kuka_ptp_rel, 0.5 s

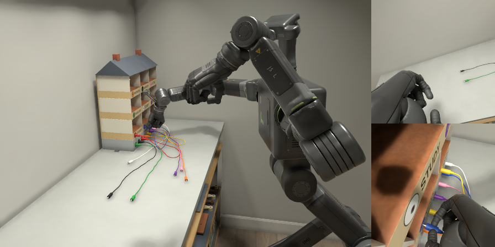R joints 87 59 -91 76 59 -74 141, 600 -487 66, 52 19 -83, -21 -92 -34, 0, tips 17 36 106, 18 56 109, 6 46 62, -10 43 56, -22 42 51. L joints 118 82 -58 116 107 -98 47, 335 327 401, 0 -29 -96, -100 0 0, 10, tips 17 -29 106, 18 -65 108, 6 -43 74, -10 -40 66, -21 -39 59. Torso joints 250. Base. Camera 365 1132 602, 2 -95 -30, -100 -2 -1

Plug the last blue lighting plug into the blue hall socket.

R: PTP_REL {A1 -0.24, A2 -1.87, A3 0.28, A4 -2.01, A5 -1.50, A6 -0.05, A7 2.71}
R: GRIP(0.6)
R: SET_index({index_x 1.0, index_y -0.2, index_z -0.7})
L: PTP_REL {A1 -0.05, A2 -0.05, A3 -0.05, A4 -0.04, A5 -0.06, A6 0.04, A7 -0.02}
L: GRIP(10.5)
